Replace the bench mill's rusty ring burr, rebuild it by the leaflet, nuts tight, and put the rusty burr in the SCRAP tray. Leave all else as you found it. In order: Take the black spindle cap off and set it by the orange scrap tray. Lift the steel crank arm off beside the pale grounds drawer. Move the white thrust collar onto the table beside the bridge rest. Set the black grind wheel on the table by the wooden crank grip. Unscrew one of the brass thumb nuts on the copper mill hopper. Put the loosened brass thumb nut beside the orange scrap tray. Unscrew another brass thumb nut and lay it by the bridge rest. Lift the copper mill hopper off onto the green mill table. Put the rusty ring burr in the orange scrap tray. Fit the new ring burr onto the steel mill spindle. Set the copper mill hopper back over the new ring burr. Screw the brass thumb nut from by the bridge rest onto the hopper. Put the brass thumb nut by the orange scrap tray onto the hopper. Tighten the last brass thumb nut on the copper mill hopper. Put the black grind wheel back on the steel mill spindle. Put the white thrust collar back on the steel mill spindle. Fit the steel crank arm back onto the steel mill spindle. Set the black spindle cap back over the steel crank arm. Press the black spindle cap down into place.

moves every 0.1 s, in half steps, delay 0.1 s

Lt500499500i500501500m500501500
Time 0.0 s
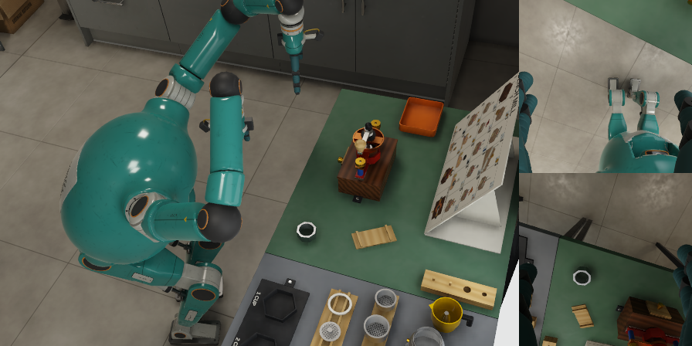C548 R457774507501600500503500600126t500425646i512574647m488574647e451751443 L496775588500600500498500400126t500575645i512426647m488426647e455751640

R504500487 L500500500500484500500t500491500i500509500m500509500
R510500468e478502471 L500500500500458500500t500488500i500512500m500512500
R518500444e457498453 L500500500500436500500t500489500i500511500m500511500
R526498422e439496442 L500500500500418500500t500492500i500511500m500511500
R528500418e437500444 L500500498500406500500t500494500i500511500m500511500
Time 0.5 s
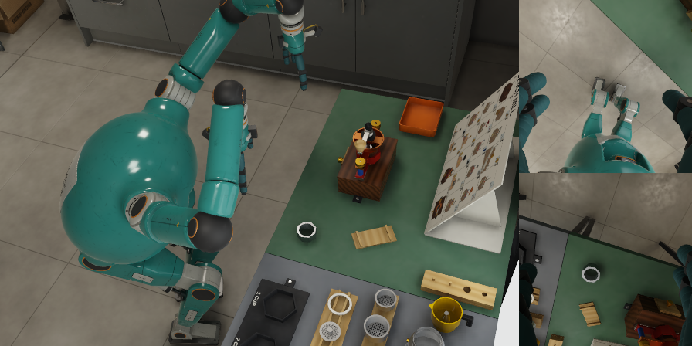C548 R460774498501600500503500600126t500425646i512574647m488574647e446751437 L496775588500600500534500406106t500562646i512439647m488439647e454750640

R518502444e461504464 L500500500500400500500t500494500i500511500m500511500
R508502478500500498500e485502486 L500500500500424500500t500494500i500511500m500511500
L500500502500466500500t500493500i500511500m500511500e502502500
Lt500492500i500511500m500511500
Lt500492500i500511500m500511500
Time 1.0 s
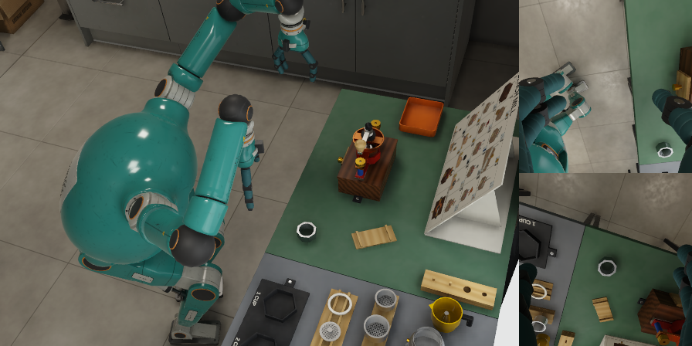C548 R463774489501600500502500600126t500425646i512574647m488574647e437752429 L496775588500600500582500443079t500552646i512456647m488456647e452748639

Lt500491500i500511500m500511500
Lt500491500i500505500m500505500
Lt500491500i500504500m500504500
Lt500490500
Lt500494499i500508499m500508499
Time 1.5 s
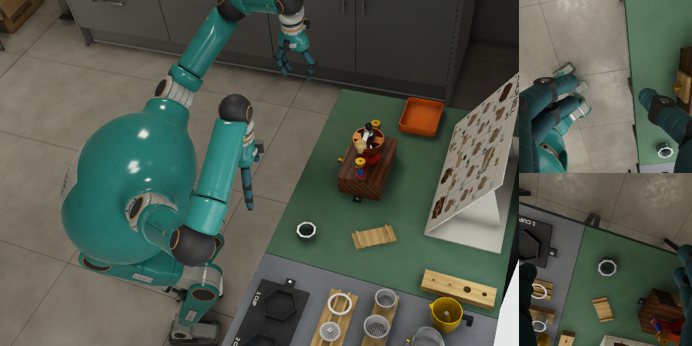C548 R463774489501600500502500600126t500425646i512574647m488574647e437752430 L496775588500600500582500443055t500539646i512467647m488467647e452749639

Lt500498500i500501500m500501500
R498496500 L500496500t500498500
R498488500e498488500 L498486500t500498500e508500501
R498478500e496476501 L498476498e510494500
R500468500e494466501 L498470500e506480499
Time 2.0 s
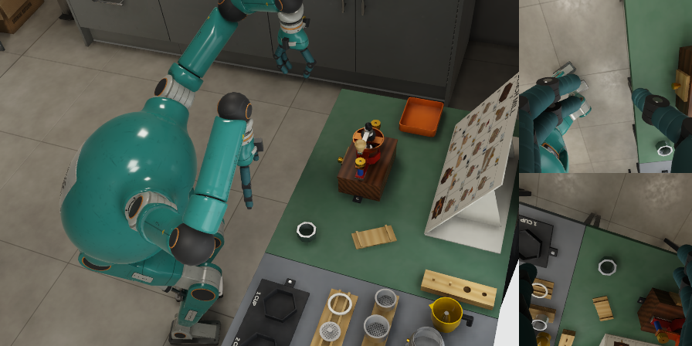C548 R463772489501600500502500600126t500425646i512574647m488574647e437751430 L496773588500600500582500442047t500533646i512469647m488469647e453749639

R500460500e492460501 L498462500e500468498
R498452500e492456503 L500452500500500498500e495458495
R498446500e495456507 L500444500e492452489
R500452500e495458505 L500450500e494456491
R500460500500500498500e494460501 L500458500e495460495
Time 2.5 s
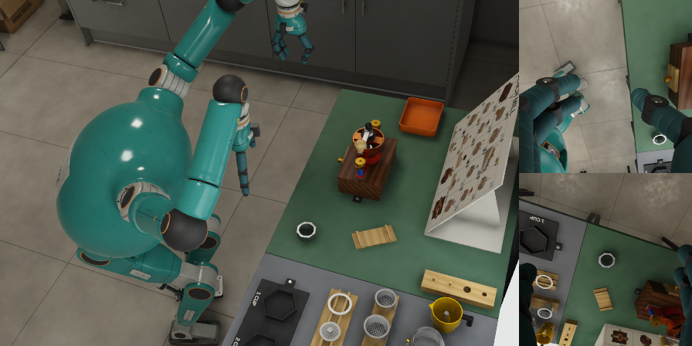C548 R462759489501600500502500600126t500425646i512574647m488574647e435739431 L496760588501600500582499442047t500533646i512469647m488469647e453739638

R500462500e494460501 L500462500e495460497
R500458500e494458501 L500458500e495456495
R500456500e494458503 L500458500e495456495
R500456500e492456503 L500456500e493456495
R500460500e494460501 L500458500e495458495
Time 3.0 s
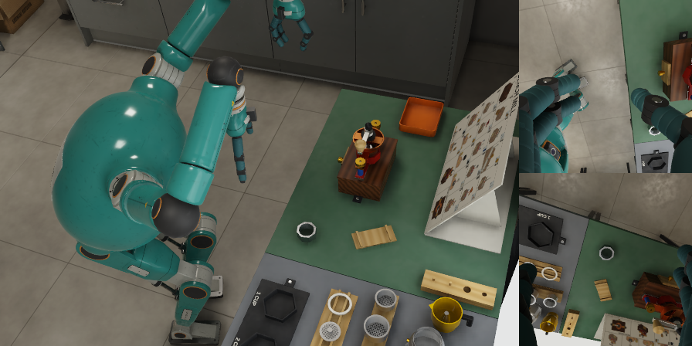C548 R462747489502600500502500600126t500425646i512574647m488574647e433728432 L496748588501600500582499442047t500533646i512469647m488469647e451727637

R500458500e494458501 L500458500e495458495
R500456498e492456501 L500456500e493456495
R498456498e492456501 L498454500e493456495
R498456500e494458501 L498456498500500498500e493456497
R498454500e492456503 L498456498e493456495
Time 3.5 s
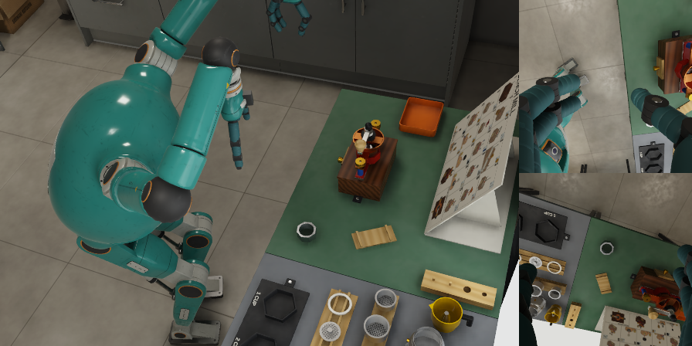C548 R462735489502600500502500600126t500425646i512574647m488574647e432716432 L495735588502600500582499442047t500533646i512469647m488469647e449715635

R500456500500500498500e492458503 L500456500e493456495
R500460500e494460501 L500456500e493458493
R500462500e494460503 L498460500e493458493
R500462500e492460503 L500462500e491460494
R500462500e492462503 L500464500e490462492
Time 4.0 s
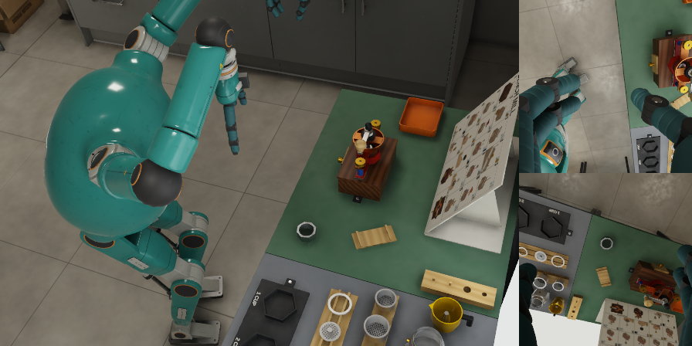C548 R462722489503600500502500600126t500425646i512574647m488574647e429701433 L495723588502600500582498443047t500533646i512469647m488469647e447701633

R502466500e492464503 L502466500e492464491
R502476500500500502500e488464502 L504476501e490466490
R506488499e488472502 L506488501500500502500e490474492
R508500501500500502500 L506504499
R506504501500500502500 L506508499500500502500
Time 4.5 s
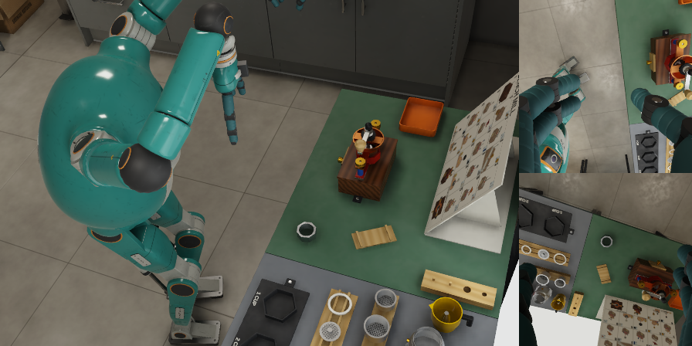C548 R463716489502600500502500600126t500425646i512574647m488574647e427694434 L496717588501600500582499443047t500533646i512469647m488469647e445694631

hold
hold
L494492501
hold
L500498500
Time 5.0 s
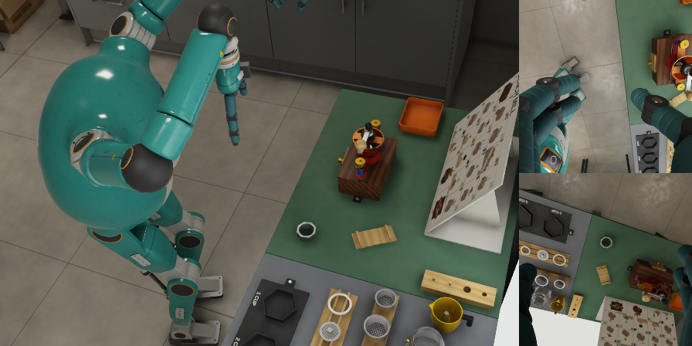C548 R463717489501600500503500600126t500425646i512574647m488574647e428694434 L496718588501600500582500442047t500533646i512469647m488469647e445694631

hold
hold
hold
hold
hold
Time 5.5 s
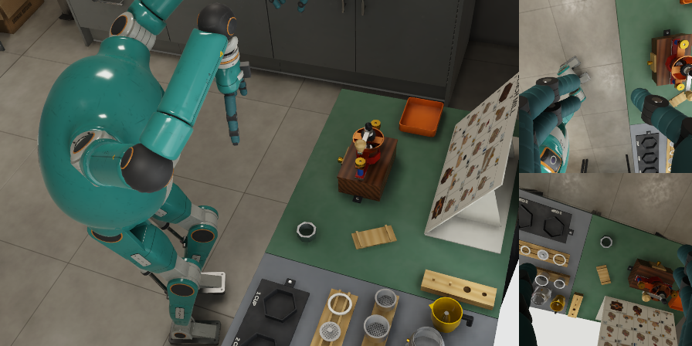C548 R463717489501600500503500600126t500425646i512574647m488574647e428694434 L496718588500600500582500443047t500533646i512469647m488469647e445694631

B504500495
B513501483
B525501467
B536501452
B545501441
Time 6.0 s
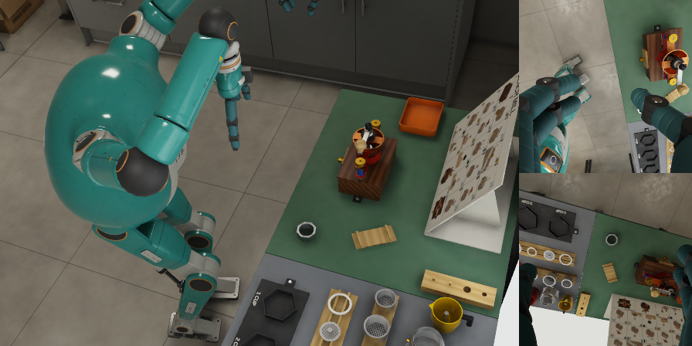C548 R466717483502600500510500600126t500425646i512574647m488574647e427694432 L506718580501600500578499437047t500533646i512469647m488469647e455694627

B549501435
B550500433
B547500437
B541501445
B533501456
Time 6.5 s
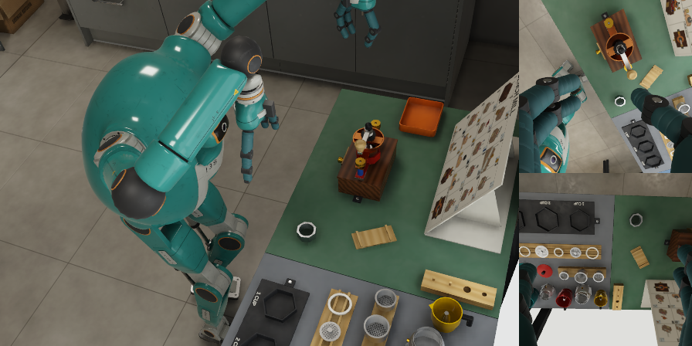C548 R476717459501600500533500594126t500425646i512574647m488574647e425694420 L538718544500600500560500420047t500533646i512469647m488469647e498694603

B521501471
B509500487
hold
hold
hold
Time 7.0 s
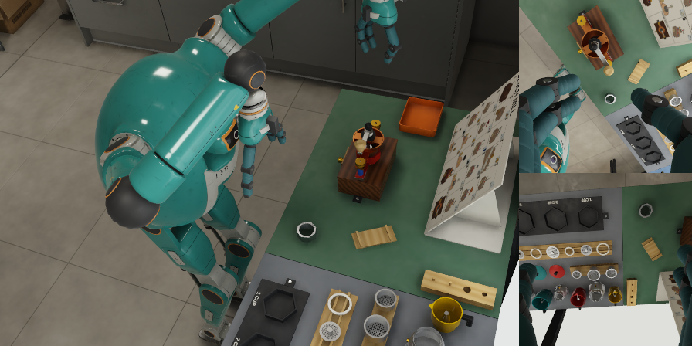C548 R477717452501600500540500592126t500425646i512574647m488574647e423694415 L545718531501600500554500416047t500533646i512469647m488469647e514694590

hold
hold
hold
hold
hold
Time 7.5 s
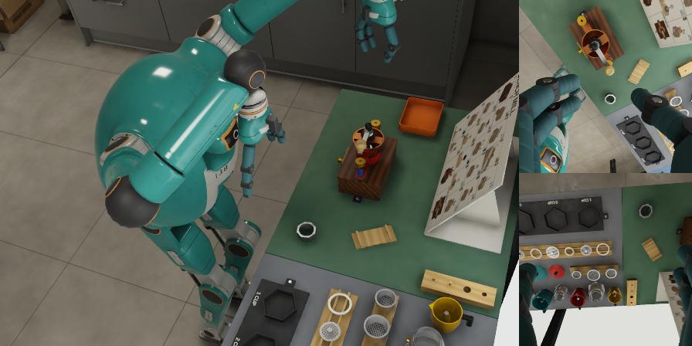C548 R477717452501600500540500592126t500425646i512574647m488574647e423694415 L545718532501600500554500416047t500533646i512469647m488469647e514694590

hold
hold
L502508500500498500500
L504528501500490500500
L509556504502480500500e515528518
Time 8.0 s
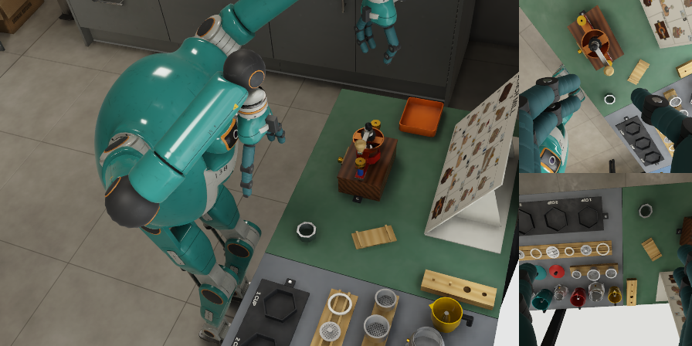C548 R477717452501600500540500592126t500425646i512574647m488574647e423694415 L546721532501600500557500418047t500533646i512469647m488469647e514695591

L513582506502470500500e523546526
L510604508502464500500e525554534
L502618512502460500500e524562540
L493618516500458500500e519562545
L482610515498460500500e513560546
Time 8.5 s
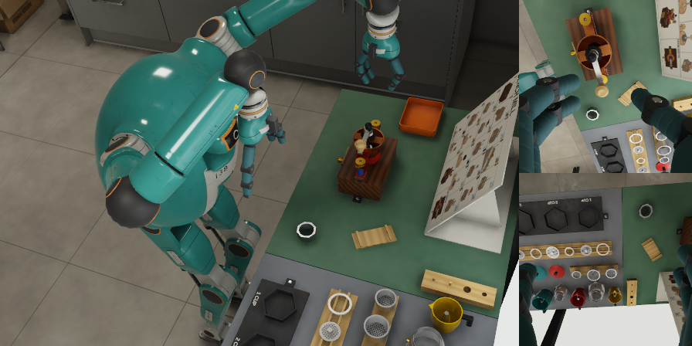C548 R477717452501600500540500592126t500425646i512574647m488574647e423694415 L547746534501600502579501438047t500533646i512469647m488469647e519707598

L479596516498466500500e508550541
L478576514498472500500e502538534
L483552509498480500500e500526524
L491522504498490500500e500512512
L496508503
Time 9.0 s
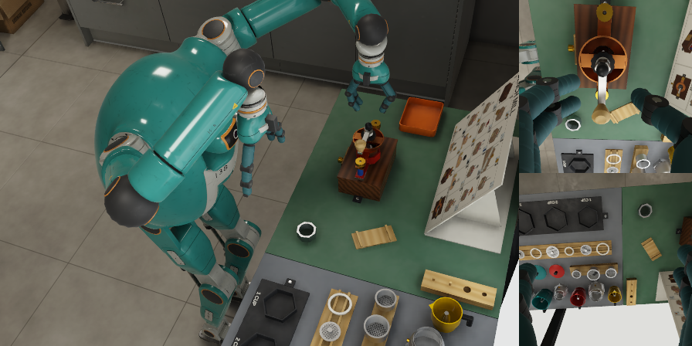C548 R477717452501600500540500592126t500425646i512574647m488574647e423694415 L542767537501600500592499461047t500533646i512469647m488469647e521719608

hold
hold
L500500500
L500508500500502502500t500492500i500508500m500508500
L500524500501502506500t500494499i500503499m500503499
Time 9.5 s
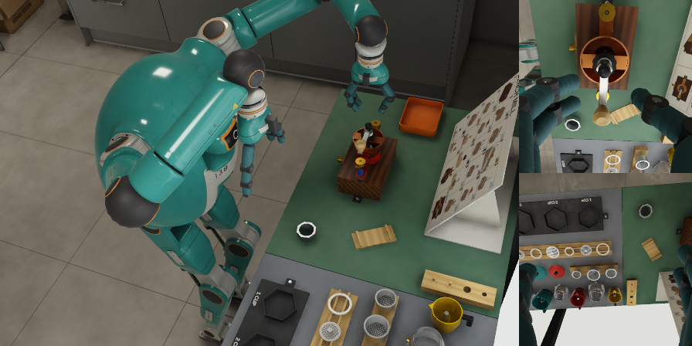C548 R477717452501600500540500592126t500425646i512574647m488574647e423694415 L542768538500600500592500461044t500531646i512470647m488470647e522720609

L502540498504504509500t500486496i500511497m500511497
L502552498506506511500t500495500i500505500m500505500
L502550500504506509500t500497501
L502540500501504506500t500499502i500502501m500502501
L500532500501502504500t500492498i500507498m500507498
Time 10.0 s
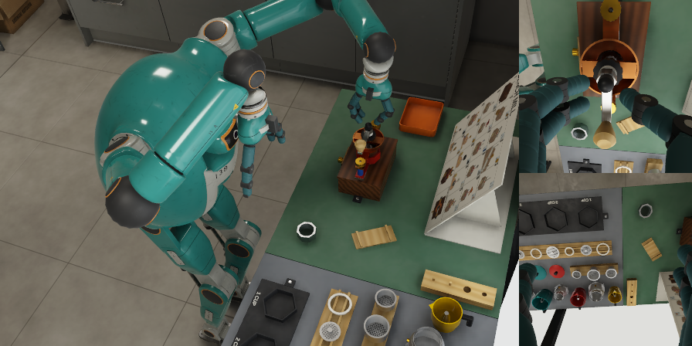C548 R477717452501600500540500592126t500425646i512574647m488574647e423694415 L542779537492600504590509457027t500522645i512478647m488478647e523725607

L500526500t500479491i500517494m500517494
L500520500t500497500i500502500m500502500
Lt500508503i500496502m500496502
Lt500512504i500493503m500492503
hold
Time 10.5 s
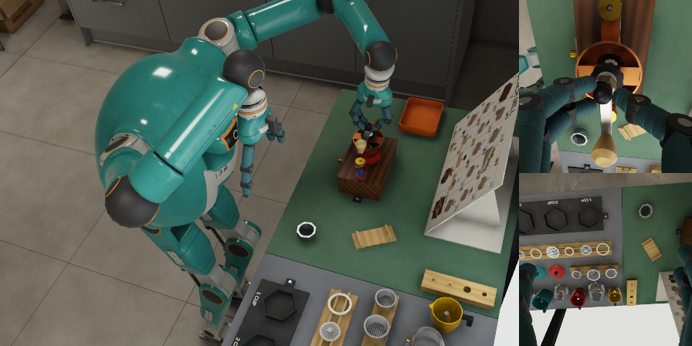C548 R477717452501600500540500592126t500425646i512574647m488574647e423694415 L542784537491599504590510457017t500517645i512483646m488483646e524728606

Lt500502501i500498501m500498501
Lt500495500i500505500m500504500
L502500500500498498500m500505500
Lt500494500i500506500m500505500
Lt500495500i500505500m500505500
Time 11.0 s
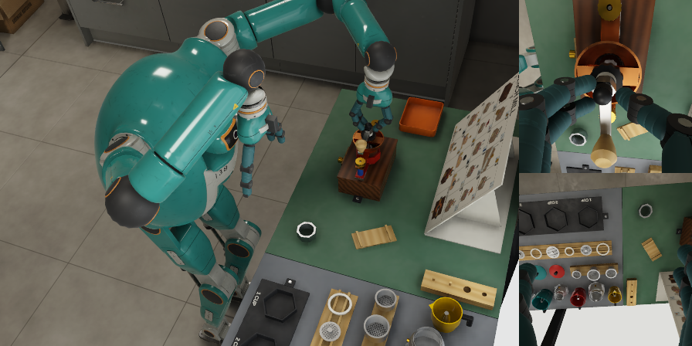C548 R477717452501600500540500592126t500425646i512574647m488574647e423694415 L542784537491600504590509458017t500518646i512484647m488484647e524728606

Lt500495500i500505500m500505500
Lt500499500i500501500m500505500
Lt500498499i500502499m500501500
Lt500493497i500506497m500504498
Lt500487494i500510496m500508496
Lt500484493i500513495m500511495
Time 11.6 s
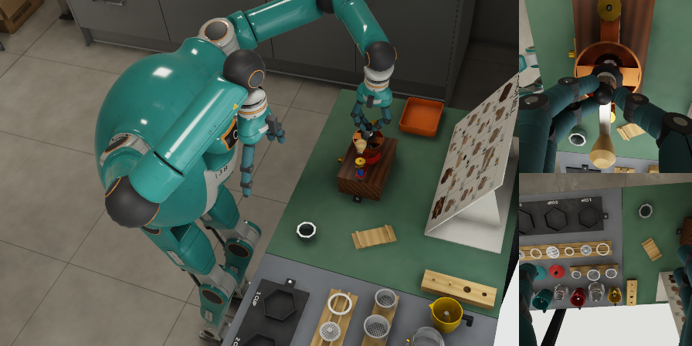C548 R477717452501600500540500592126t500425646i512574647m488574647e423694415 L542784537491600504590509458010t500514646i512487647m488488647e524728606

hold
Li500513495
hold
Lt500493497i500507498m500506498
L500498502t500499500i500501500m500501500
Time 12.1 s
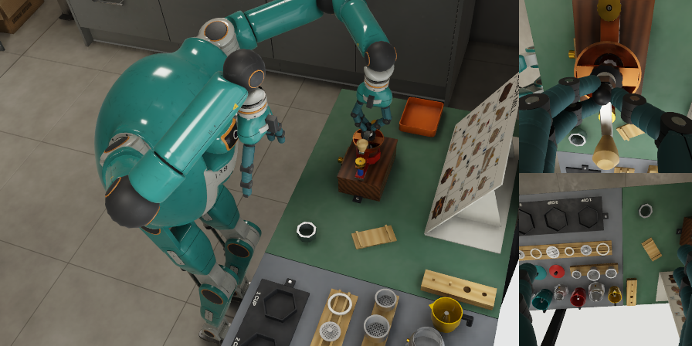C548 R477717452501600500540500592126t500425646i512574647m488574647e423694415 L542784537491600504590509458007t500512645i512487647m488489646e524728606

L500498502502500500500t500501500i500499500m500499500
Lt500502500i500498500m500497500
Lt500503499i500497499m500496499
Lt500503499i500497499
Li500497500m500497500
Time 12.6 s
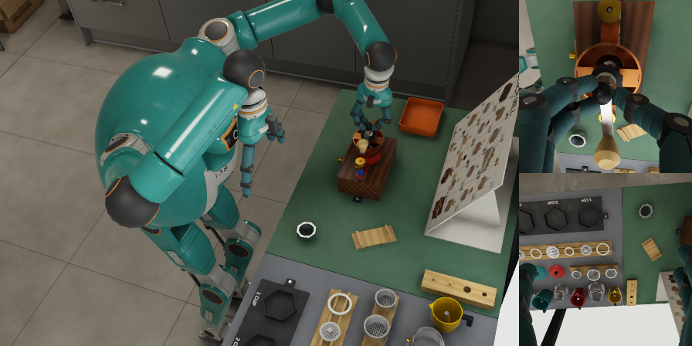C548 R477717452501600500540500592126t500425646i512574647m488574647e423694415 L542784538492600505590510458013t500515645i512485647m488486646e524728606

Lt500502500i500498500
Lt500502501m500498501
Lt500497501i500505500m500503501
L500502498t500497501i500505500m500504500
L500502498498502500500t500496500i500505500m500505500
Lt500495500i500505500m500505500
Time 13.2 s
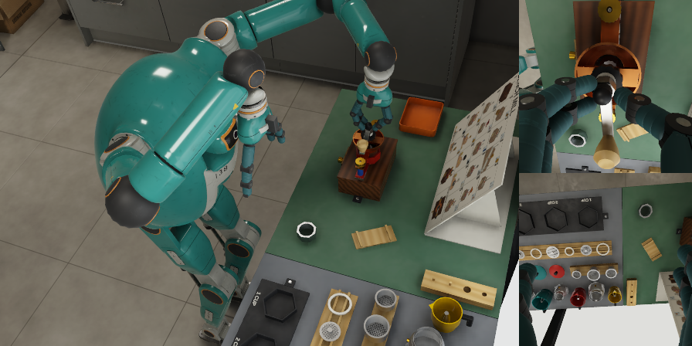C548 R477717452501600500540500592126t500425646i512574647m488574647e423694415 L542784537492600505590509458013t500516645i512485647m488485647e524728606

Lt500500499i500500499m500505500
Lt500497499i500503499m500502499
Lt500492496i500507497m500506497
L502500500t500486494i500511496m500509495
Lt500490496i500508497m500507497
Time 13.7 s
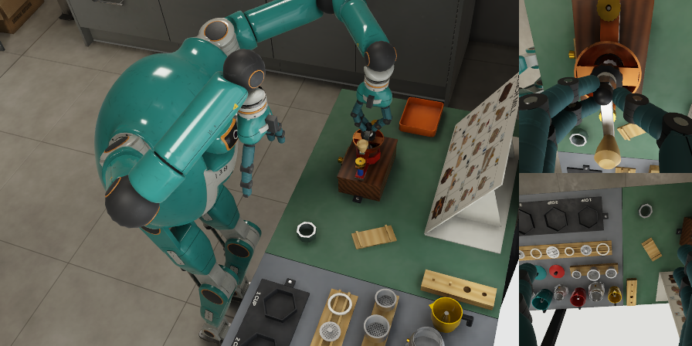C548 R477717452501600500540500592126t500425646i512574647m488574647e423694415 L542784537491600504590509457009t500514645i512487646m488488647e524728606

hold
hold
Lt500495499i500504499m500503499
L500498500t500499500i500501500m500501500
Lt500501500i500499500m500499500
Lt500502499i500497499m500498499
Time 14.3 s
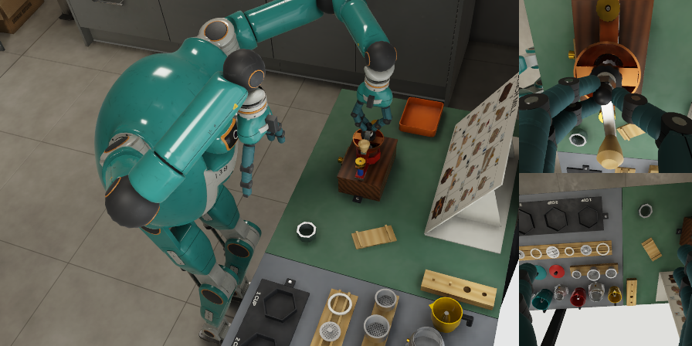C548 R477717452501600500540500592126t500425646i512574647m488574647e423694415 L542784537492600504590509457008t500513645i512487647m488488646e524728606

Lt500503499i500496499m500496499
Li500497500
Lm500498500
Lt500502501m500498501
L500500502502498502500t500498501i500503500m500502501
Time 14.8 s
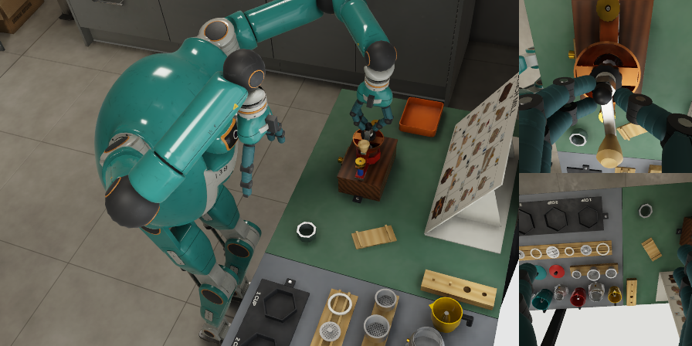C548 R477717452501600500540500592126t500425646i512574647m488574647e423694415 L542784537492600504590509457016t500517644i512483646m488485646e524728606

L500502502t500497501i500504500m500503501
Lt500496500i500504500m500505500
L500502500t500495500i500504500m500505500
Lt500501500i500505500m500501500
Lt500501500i500505500
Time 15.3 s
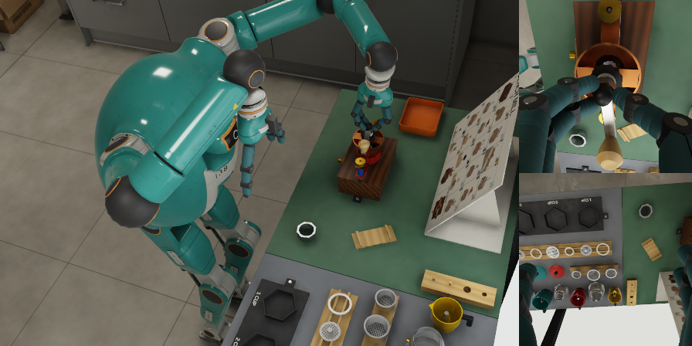C548 R477717452501600500540500592126t500425646i512574647m488574647e423694415 L542784538491599505590510458010t500514646i512487647m488487647e524728606

Lt500494498i500503499m500506498
Lt500487495i500505497m500509496
Lt500486494i500506496m500510496
Lt500489496m500509497
Li500508497
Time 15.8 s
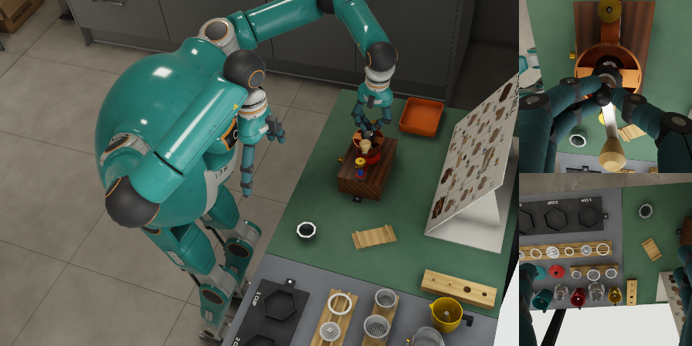C548 R477717452501600500540500592126t500425646i512574647m488574647e423694415 L542784538491599505590510458007t500512645i512488646m488488647e524728606

hold
hold
Lt500488495i500510497m500511496
Lt500482491i500515494m500516493
L500496500t500481490i500516493m500517492
L500494500t500480490
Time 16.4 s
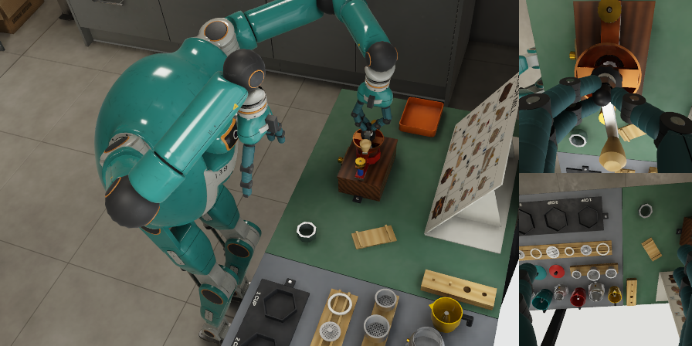C548 R477717452501600500540500592126t500425646i512574647m488574647e423694415 L542784538491599505590510458006t500512645i512488647m488488647e524728606

L502490500t500481490
L500488500t500478488i500519491m500519491
L500490500t500476487i500521490m500521490
L500488500t500473484i500523488m500523488
L500486500
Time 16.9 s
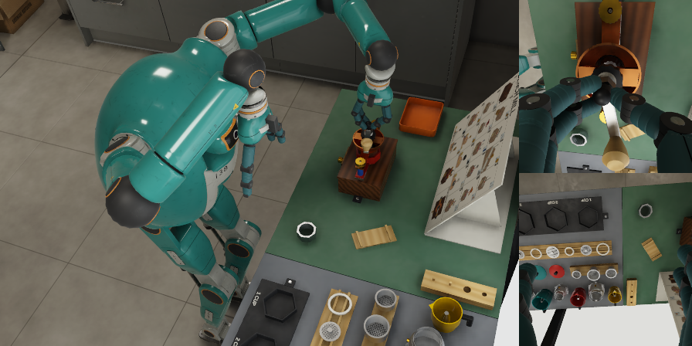C548 R477717452501600500540500592126t500425646i512574647m488574647e423694415 L542783538491599505590511458006t500511645i512488647m488489647e524727606

hold
L500498500t500477487i500519491m500521490
L500502500t500482491i500515493m500517493
L500500500
hold
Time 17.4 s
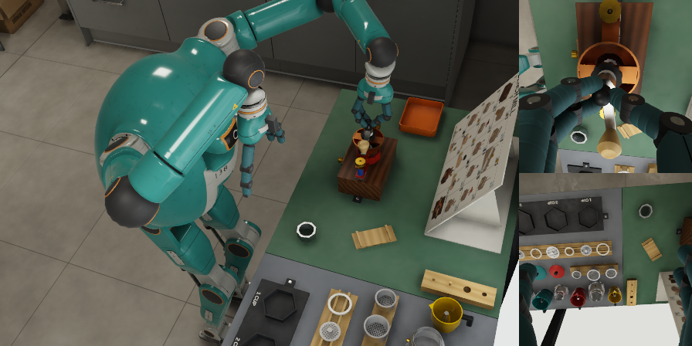C548 R477717452501600500540500592126t500425646i512574647m488574647e423694415 L542781538491599505590510458005t500511645i512489646m488489647e524726606

hold
L500490500t500486493i500511495m500513494
L504482501t500490496i500509497m500510496
L516484509t500492497i500507497m500508497
L532494521t500493498i500505498m500507498
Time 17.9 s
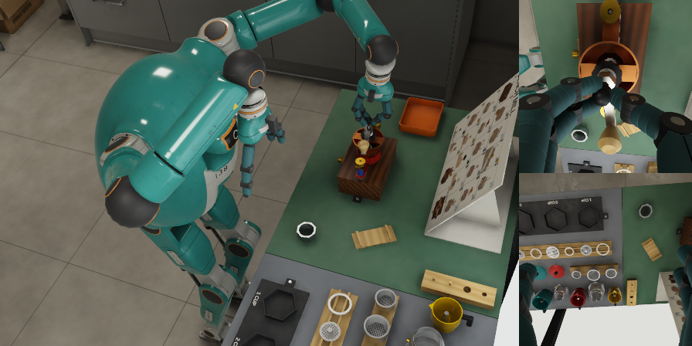C548 R477717452501600500540500592126t500425646i512574647m488574647e423694415 L543778538491599505590510458006t500512645i512489646m488489647e524725606

L552518531t500494498i500504498m500506498
L566542539500498500500t500495498i500503499m500505498
L570560540t500495498
L568568538t500496498i500503499m500504498
L564576537500498498500
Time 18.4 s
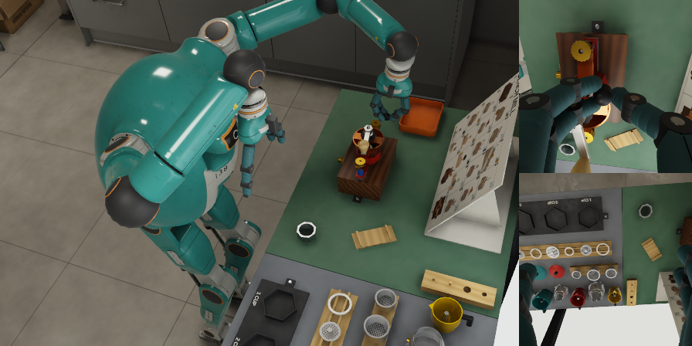C548 R477717452501600500540500592126t500425646i512574647m488574647e423694415 L557786546490599505590511459007t500513646i512489646m488488647e524730608

L561582535
L557584532t500495498
L552588529500498500500
L543592525
L536594520500498498500
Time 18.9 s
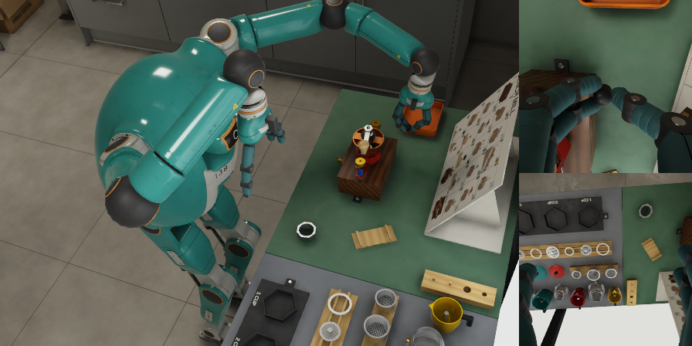C548 R477717452501600500540500592126t500425646i512574647m488574647e423694415 L574809556490599504591511460007t500513646i512489646m488488647e526741604

L525584514
L511568506
L504548501t500496499i500502499m500504499
L502530500
L500514500m500503499
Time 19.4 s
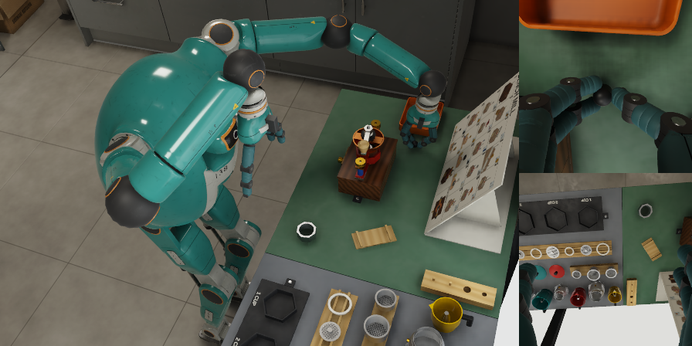C548 R477717452501600500540500592126t500425646i512574647m488574647e423694415 L579829559490599504591511460007t500513646i512489646m488488647e526752599

Lt500497499m500504499
Li500503499
Lt500497499m500505498
Lm500504498
L498502500t500499500i500501500m500501500
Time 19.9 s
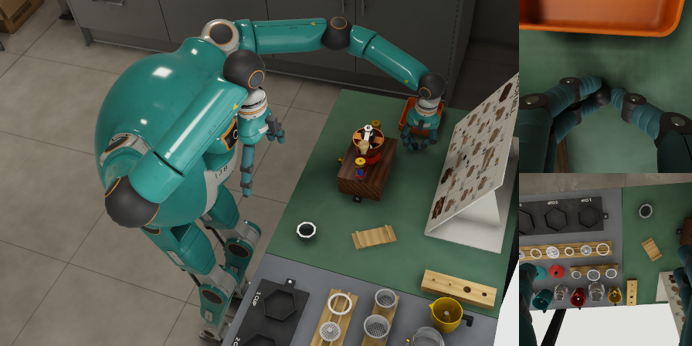C548 R477717452501600500540500592126t500425646i512574647m488574647e423694415 L579830559491600504591510461007t500512645i512488646m488488647e526753599

L498500500t500501500i500499500m500499500
Lt500502500i500498500m500498500
Lt500504500i500496500m500497500
Lt500505500i500495500m500496500
Lt500511500i500491500m500491499
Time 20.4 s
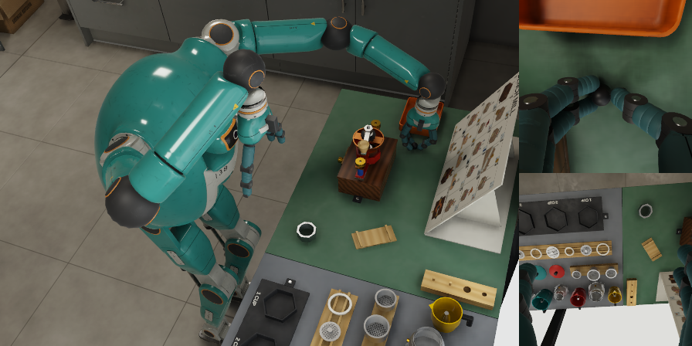C548 R477717452501600500540500592126t500425646i512574647m488574647e423694415 L579830559491599504591510460011t500513645i512486646m488485647e526753599

Lt500511500i500494500m500494499
Lt500510501i500497500
Lt500507501
L500498500
L500490500
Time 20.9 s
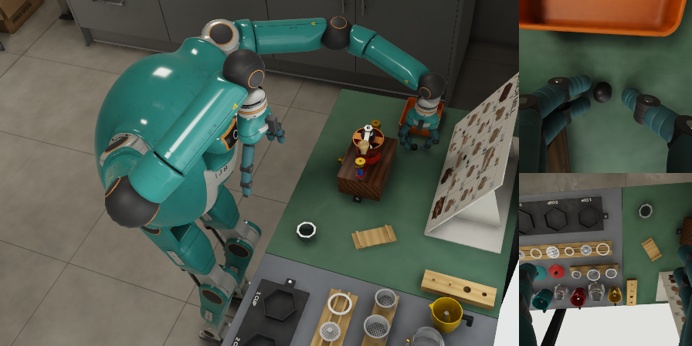C548 R477717452501600500540500592126t500425646i512574647m488574647e423694415 L579830559491599504591510460029t500524645i512479647m488478646e526753599

L500480500t500501501
L500476500t500497500
L500480500t500495500
hold
hold
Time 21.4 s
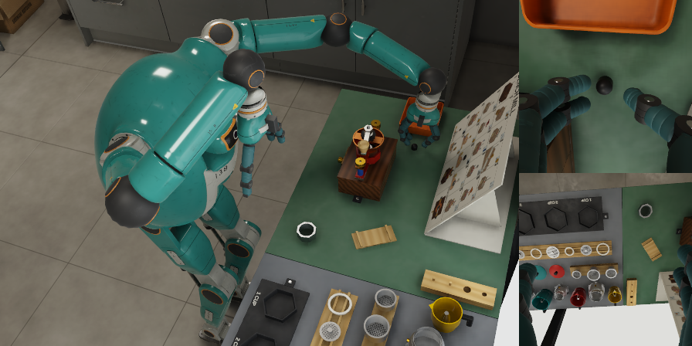C548 R477717452501600500540500592126t500425646i512574647m488574647e423694415 L579826559491599504591510460029t500525646i512479647m488478646e526751600

L500500500
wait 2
Lt500508502i500492502m500493502
Lt500525505i500475505m500476505
Lt500540503i500461503m500461503
Lt500543497i500461498m500461498
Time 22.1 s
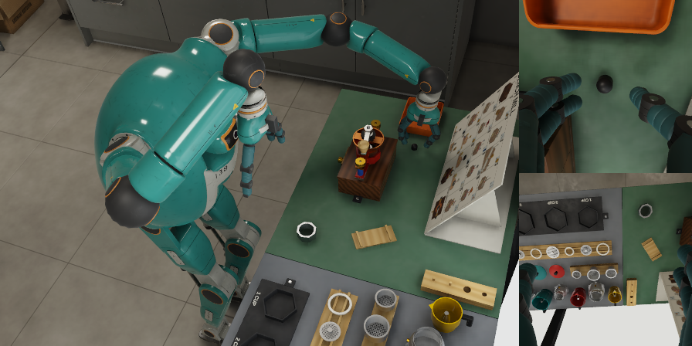C548 R477717452501600500540500592126t500425646i512574647m488574647e423694415 L579825559491599504591510461059t500539650i512463651m488463651e526750600

Li500470495m500470495
Lt500515496
hold
Lt500502499i500498499
L500496500t500495500i500504500m500504500
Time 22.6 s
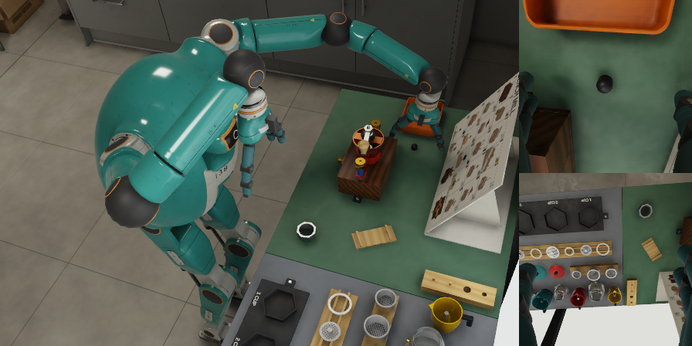C548 R477717452501600500540500592126t500425646i512574647m488574647e423694415 L579825559491599504591510461126t500576646i512426647m488426647e526750600

L500478500t500488500i500512500m500512500e501482504
L498456498t500488500i500511500m500511500e499468508
L491432494500500498500t500490499i500510499m500510499
L484412491499502496500t500493499i500510499m500510499
L475404484t500495500i500511500m500511500
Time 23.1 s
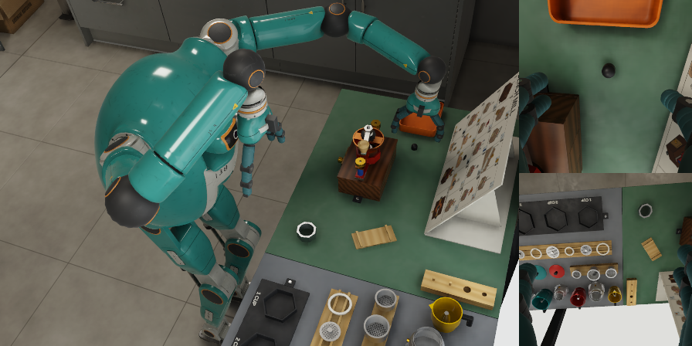C548 R477717452501600500540500592126t500425646i512574647m488574647e423694415 L578814558492600504591509460103t500561646i512441647m488441647e526744602

L465404476498502498500t500494500i500512500m500512500
L453412468t500493500i500512497m500512497
L444418461500500498500t500492500i500512493m500512493
L437428457500502498500t500492500i500513486m500514485
L430438450t500492498i500512487m500512487
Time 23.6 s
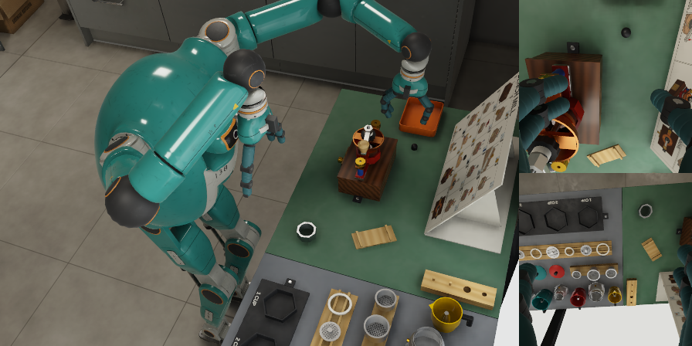C548 R477717452501600500540500592126t500425646i512574647m488574647e423694415 L566789549495600503591506459073t500551646i512461642m488461642e524732608

L425452447498500498500t500491494i500509491m500503493
L420464443498502498500t500491491i500503497m500503498
L421478445t500489487i500502499m500503499
L425492449500500498500t500489490i500501500m500499500
L444506461500500498500t500496500i500503499m500501499
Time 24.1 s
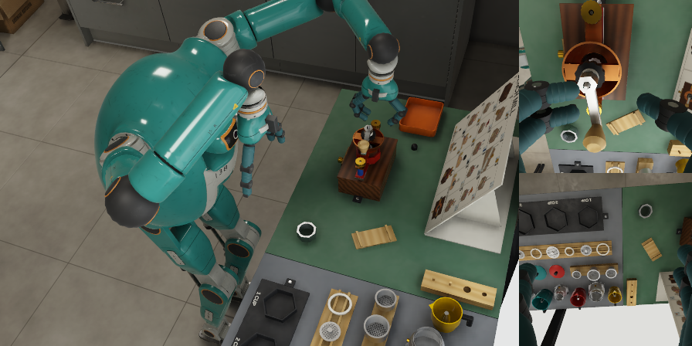C548 R477717452501600500540500592126t500425646i512574647m488574647e423694415 L545779535497600502591503458047t500534634i512471631m488471631e524726606

L467514476t500504503i500501500m500501499
L486510488t500501498
L495504497t500497495
Lm500501500
Lt500500499i500501500
